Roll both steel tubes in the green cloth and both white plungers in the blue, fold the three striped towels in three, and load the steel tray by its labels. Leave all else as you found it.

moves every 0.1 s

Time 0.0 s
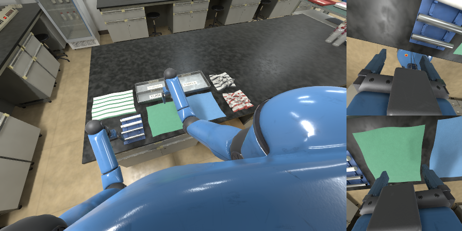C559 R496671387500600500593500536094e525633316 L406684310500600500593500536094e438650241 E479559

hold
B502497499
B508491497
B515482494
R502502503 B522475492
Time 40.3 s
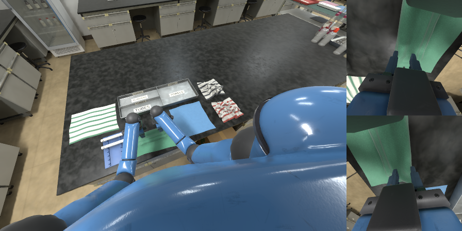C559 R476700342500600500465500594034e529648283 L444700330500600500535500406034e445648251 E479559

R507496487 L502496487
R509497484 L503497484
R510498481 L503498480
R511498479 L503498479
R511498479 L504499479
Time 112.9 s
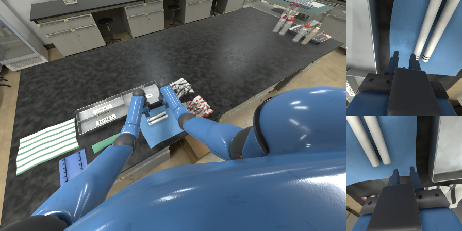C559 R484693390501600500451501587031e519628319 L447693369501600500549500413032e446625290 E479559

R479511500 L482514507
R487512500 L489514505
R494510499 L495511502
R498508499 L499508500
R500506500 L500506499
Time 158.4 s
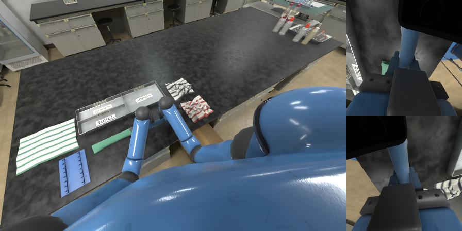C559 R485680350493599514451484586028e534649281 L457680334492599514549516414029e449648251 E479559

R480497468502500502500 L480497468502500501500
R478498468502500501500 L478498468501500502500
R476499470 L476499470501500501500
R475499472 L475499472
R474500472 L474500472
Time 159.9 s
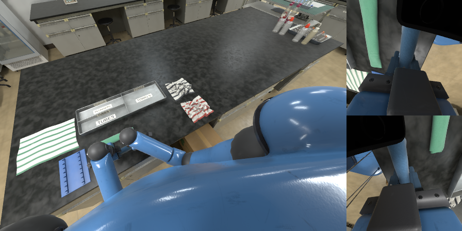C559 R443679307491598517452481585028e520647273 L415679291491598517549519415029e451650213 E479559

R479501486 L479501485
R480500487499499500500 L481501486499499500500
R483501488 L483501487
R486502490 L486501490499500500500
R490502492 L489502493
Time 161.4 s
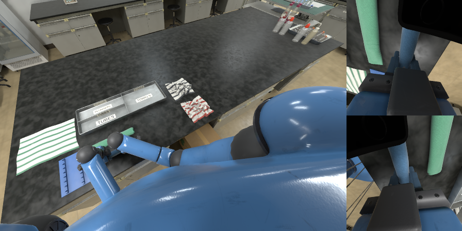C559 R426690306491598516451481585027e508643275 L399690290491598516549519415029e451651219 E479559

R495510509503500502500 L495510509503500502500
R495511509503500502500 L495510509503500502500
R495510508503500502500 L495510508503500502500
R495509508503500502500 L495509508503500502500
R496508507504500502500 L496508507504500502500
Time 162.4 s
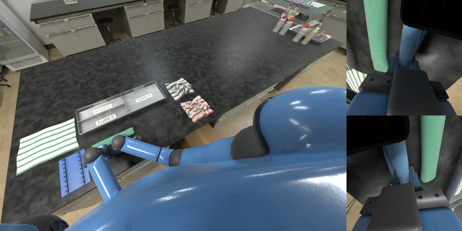C559 R422699315483594528453467582027e508643276 L394699299484595528547533418028e451651218 E479559

L499501502
R500500500501500500500 L500500501501500500500
R500500500 L500500500
hold
hold
hold
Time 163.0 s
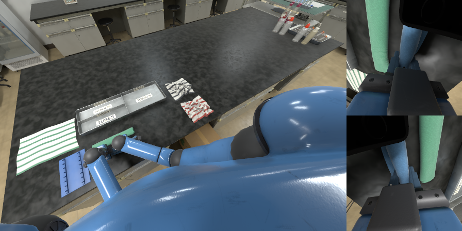C559 R421699315483594530453466582027e508643276 L393699299483594530546534418028e451651218 E479559

R500500499500500500490 L500500499500500500490
R501500499 L500499499500500500509
R501500498 L501499498
R501500498499500499512 L501500498499500500511
R502499498 L501499498
R502499498499500499519 L502500497499500499507
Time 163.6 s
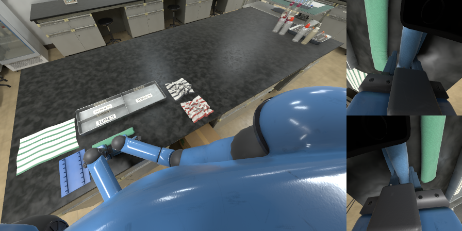C559 R422699314484594529453467582027e508643275 L394698298483594529546533418039e451651218 E479559

R501499498 L502500497499500499500
R500498498498500500521 L502501497498500499506
R502500497497500499500 L501500497497500499500
R502501497497500498505 L501500498497500498504
R502500497497500498500 L502500498497500498500
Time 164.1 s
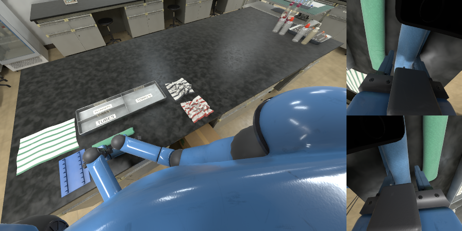C559 R423698313485596525453471583055e508642276 L395698297486596525547529417055e451651218 E479559

R502500498497500498504 L502500498497500498504
R501499498 L501499498498500499500
R501499498498500499504 L501498498498500499504
R501498498498500499500 L501498498498500499500
R501498498498500499500 L501498499498500499500
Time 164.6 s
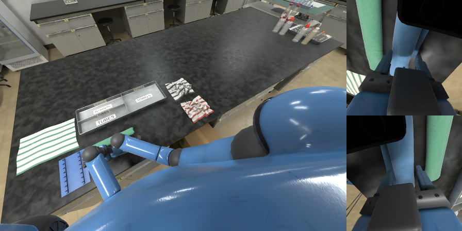C559 R423698312488597521452476584063e507642277 L395698296488597521548524416063e450651220 E479559

R500498498498500499500 L501498499498500499500
R500497499498500499503 L501498498498500499504
R501496499498500499500 L501497498498500499500
R501495498 L501495498
R501493498499500499500 L501492499499500499500
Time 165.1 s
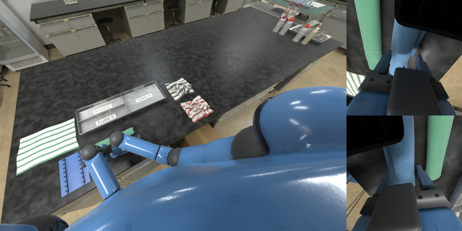C559 R424696311490598518452479585066e506641277 L396696295490598518548520415067e449651221 E479559

R501490498499500499500 L501489499498500499500
R501488499498500499500 L500488499
R501488499 L500488499499500499500
R501489499 L501489499
R500492499 L501492499
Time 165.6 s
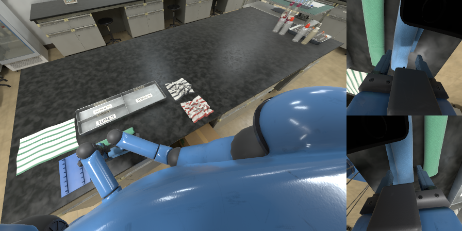C559 R424690310491598516451482585066e506641277 L396690294491598516549518415067e448651223 E479559

R500496500 L500496499499500500500
R500498500 L500498500
hold
hold
R499499500499505500503 L496499500
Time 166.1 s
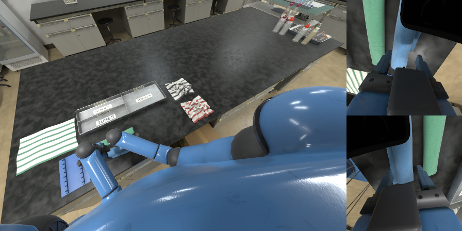C559 R424689310491598516451482585066e505641277 L396689294491599515549517414067e447651223 E479559

R497499500498510500505 L491497500500500500497
R495499501497512501500 L488497500
R494499501497514501508 L488497500500500500494
R494499501497516501500 L487497501
R494498500497517501500 L485496501
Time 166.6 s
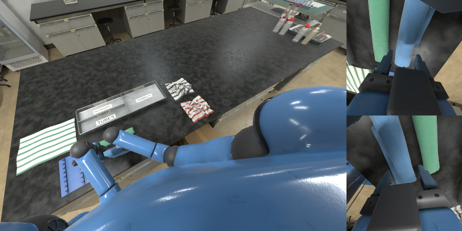C559 R422689310493599513473486595074e502639279 L390688294491599515549517414061e445651226 E479559

R494498500497518501500 L485496501
R494499500497519500505 L485496501500500500495
R493499501497518500500 L485496502
R493499500497517501500 L486497501
R493499500497517501500 L487497501
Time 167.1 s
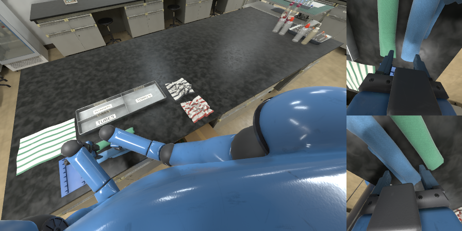C559 R418688311496600509507492599079e497635281 L382686295492599515549517414056e440651231 E479559

R494500500497517500505 L488498501500500500495
R494500499498516500500 L487498502
R493500499498516500503 L487498501
R492500499498516500500 L487497501
R492500499498516500503 L488497502500500500495
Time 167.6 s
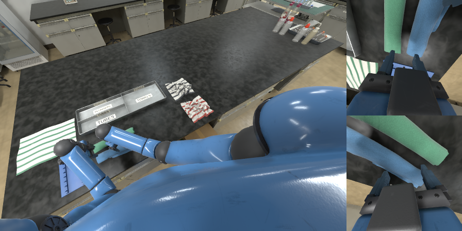C559 R414688310498600505538496592087e491631283 L375685296492599515549517414051e436650235 E479559

R493501498498517500500 L488498502
R493500498498517500500 L488498502
R493500498498515500500 L489498502
R493501499498515500503 L489498502500500501496
R494502499498514499500 L490499501
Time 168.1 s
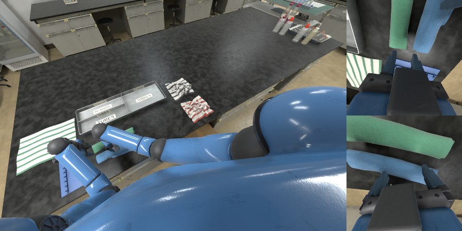C559 R410689310500600502564499577093e487627284 L369684297492599515549517414042e431649238 E479559

R494501499499514500500 L491499501
R494501499499513500500 L491499502
R495501499499511500500 L492499502500500500495
R496503500499511500500 L494500501
R496505500500511500500 L494500502
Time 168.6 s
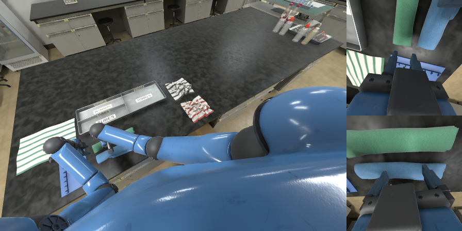C559 R407690309500600500581500559093e483623285 L364684298491599515549517414037e428649240 E479559

R496506500500510500500 L494499502
R497507500500509500500 L495499501500500500497
R498506500500507501500 L497500501
R498504500500505501500 L498500501
R499503500500503500500 L499499500
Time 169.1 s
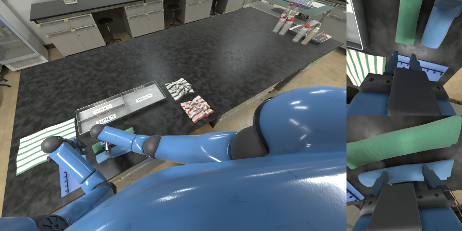C559 R406694309500600500589500546093e481621286 L362684299492599515549517414034e426648242 E479559

hold
hold
hold
hold
R501501499
R501503500 L500500500
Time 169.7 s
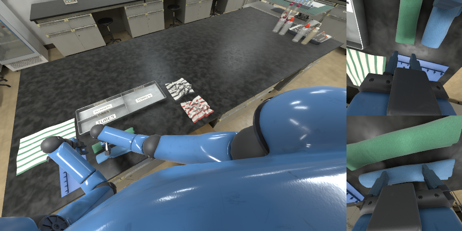C559 R406694309500600500589500545093e480620286 L361684299491599515549517414034e426648242 E479559

R500503500
R500502500
R500502500
hold
hold
R500502499
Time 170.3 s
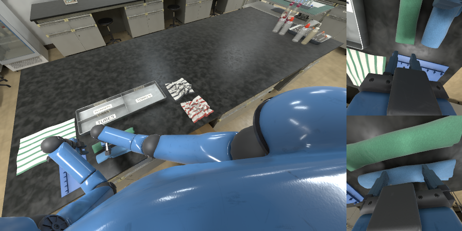C559 R405695309500600500589500545093e480620286 L361684299491599515549517414034e426648242 E479559

R501502497
R503502495
R503502494
R503502494
R504502494
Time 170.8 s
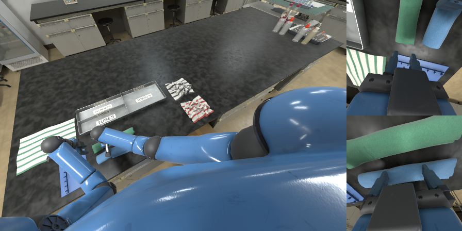C559 R406695307500600500589500545093e481622284 L361684299491599515549517414034e426648242 E479559

R504502493
R504502493
R503502494
R504502493
R504502493
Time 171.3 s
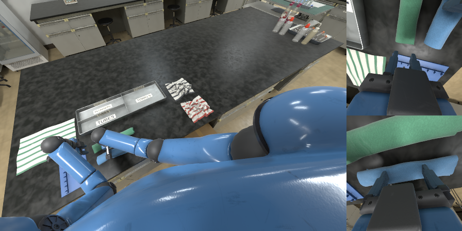C559 R408695304500600500589500545093e484625282 L361684299491599515549517414034e426648242 E479559

R504503493
R504503493
R504502492
R505503492
R505503492
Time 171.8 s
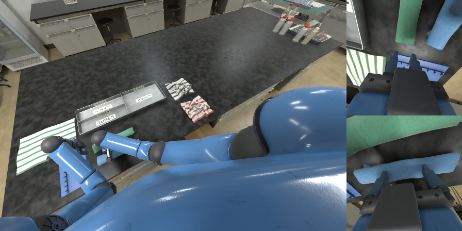C559 R410695300500600500589500545093e487628280 L361684299491599515549517414034e426648242 E479559

R504503492
R504503493
R504502494
R504502494
R504502493
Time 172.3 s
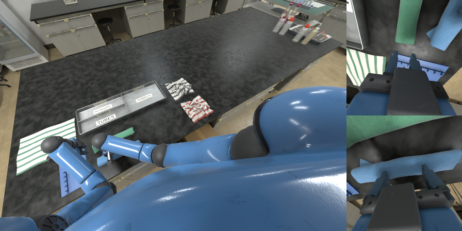C559 R412695297500600500589500545093e489630278 L361684299491599515549517414034e426648242 E479559

R504503493
R504502494
R503502494
R503502495
R503502495
